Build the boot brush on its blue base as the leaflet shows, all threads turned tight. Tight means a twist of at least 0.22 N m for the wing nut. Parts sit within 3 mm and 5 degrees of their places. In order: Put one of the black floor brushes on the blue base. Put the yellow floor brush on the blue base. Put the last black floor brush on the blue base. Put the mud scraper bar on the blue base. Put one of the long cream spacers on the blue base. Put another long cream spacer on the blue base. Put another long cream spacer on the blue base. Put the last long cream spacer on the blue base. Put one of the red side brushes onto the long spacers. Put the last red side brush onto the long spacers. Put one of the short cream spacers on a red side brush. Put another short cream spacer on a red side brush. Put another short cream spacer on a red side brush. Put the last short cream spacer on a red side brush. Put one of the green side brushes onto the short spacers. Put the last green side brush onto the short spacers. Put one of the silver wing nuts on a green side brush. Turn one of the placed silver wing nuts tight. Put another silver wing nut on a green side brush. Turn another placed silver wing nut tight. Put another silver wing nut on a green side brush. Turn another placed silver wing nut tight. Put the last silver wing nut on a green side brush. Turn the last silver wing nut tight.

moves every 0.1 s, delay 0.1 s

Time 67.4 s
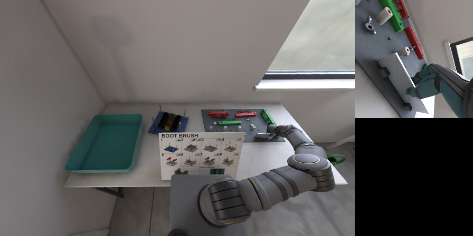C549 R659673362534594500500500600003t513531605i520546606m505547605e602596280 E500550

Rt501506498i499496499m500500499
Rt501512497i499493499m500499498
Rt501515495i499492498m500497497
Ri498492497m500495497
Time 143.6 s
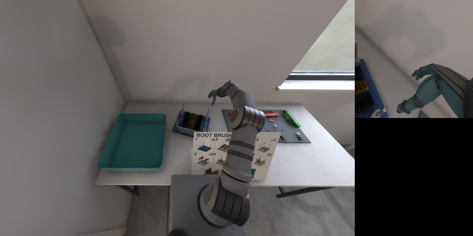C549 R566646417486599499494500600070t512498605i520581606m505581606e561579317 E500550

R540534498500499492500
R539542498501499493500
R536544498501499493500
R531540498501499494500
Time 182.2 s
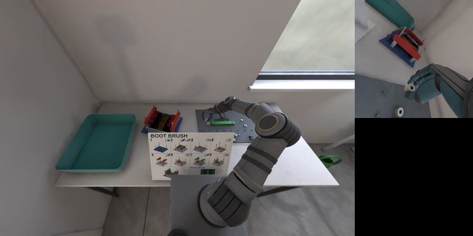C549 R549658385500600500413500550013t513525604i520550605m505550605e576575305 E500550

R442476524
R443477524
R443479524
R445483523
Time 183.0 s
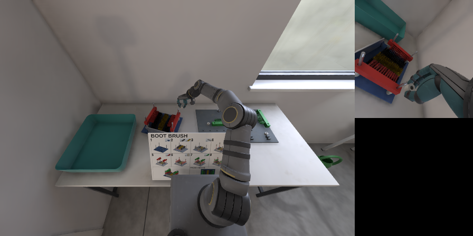C549 R508645402500600500413500550013t513525604i520550605m505550605e552578319 E500550

hold
hold
hold
hold
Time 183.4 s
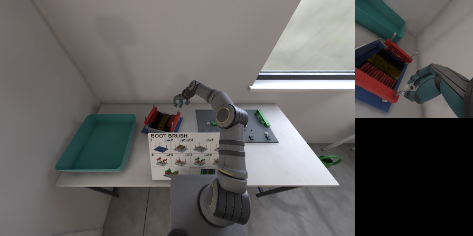C549 R503647404500600500413500550013t513525604i520550605m505550605e549581321 E500550

hold
hold
R502499500
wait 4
Rt500507498
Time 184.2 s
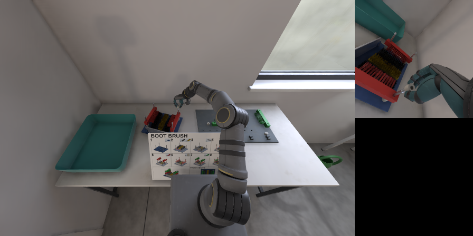C549 R503647404500600500413500550013t513525604i520550605m505550605e549581321 E500550

hold
hold
R500500499500500501500
R500501498500500502500
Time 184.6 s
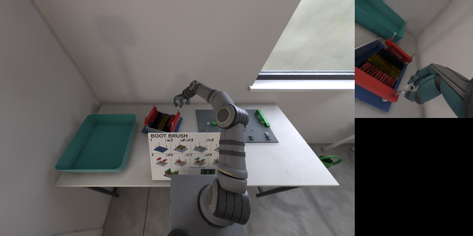C549 R503647404500600500413500550013t512525604i520550605m505550605e549581321 E500550

R500503498
R501505499
R500506499
R501506500
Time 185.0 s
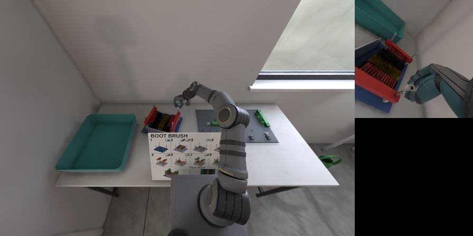C549 R503649404498600500413498550013t512525604i520550605m505550605e550581321 E500550

R500506500
R501505500
hold
R501501500
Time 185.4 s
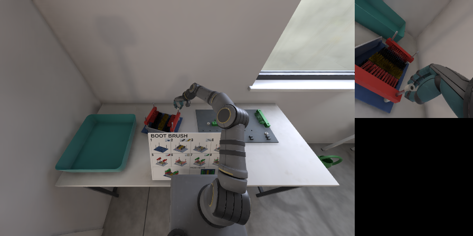C549 R503651404498600500413498550013t512525604i520550605m505550605e550582321 E500550

hold
hold
hold
R500514500
R500528500
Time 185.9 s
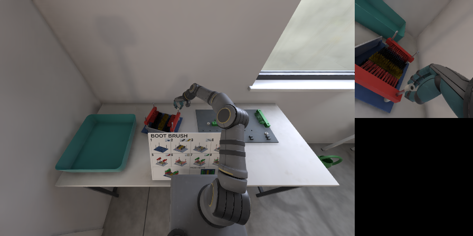C549 R503651404498600500413498550013t512525604i520550605m505550605e551582321 E500550

R500535499
R501530499
R501519500t502507498i499494498
hold
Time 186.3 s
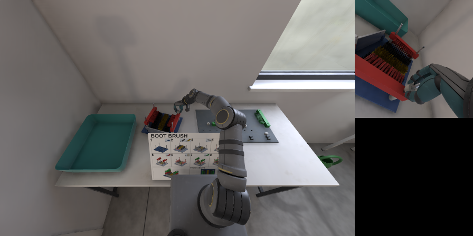C549 R503663404498600500413498550013t511525604i520550605m505550605e551588324 E500550

hold
hold
Rt501505499i499495498m500499499
Rt500502500i500498500m500499500
Rt500499500i500501500m500501500
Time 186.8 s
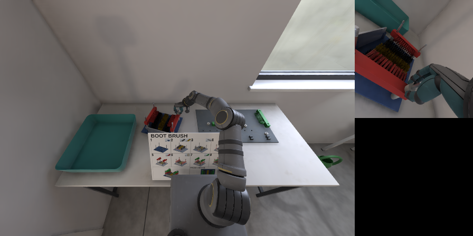C549 R503664404498600500413498550013t512525604i520550605m505550604e551589324 E500550

Rt500499500i500501500m500501500
Rt500498500i500502500m500502500
Rt500498500i500503500m500503500
Rt500495500i500507500m500507500
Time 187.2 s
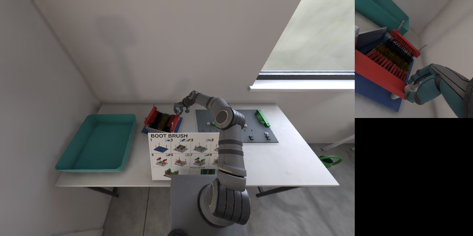C549 R503664404498600500413498550017t512523604i520552605m505552605e551589324 E500550

Rt501496500i500507500m500507500
hold
hold
hold
Rm500501500
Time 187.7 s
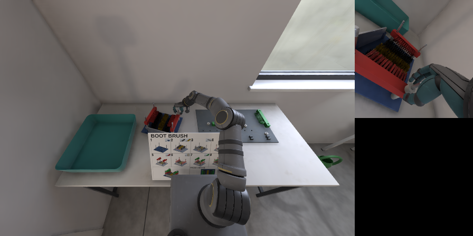C549 R503664404498600500413498550029t513518604i521560605m505560605e551589324 E500550

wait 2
R500489499
R500476499
R501463500
R502457500
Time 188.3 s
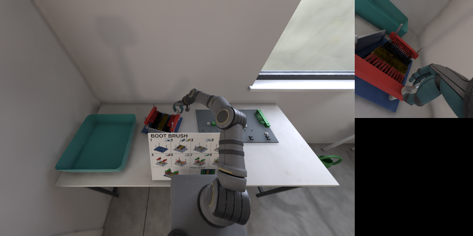C549 R503659404498600500413498550029t513518604i521560605m505560605e551586323 E500550

R505458499499501500500
R511465498499503500500
R523480497500506500500
R536494495500508500500
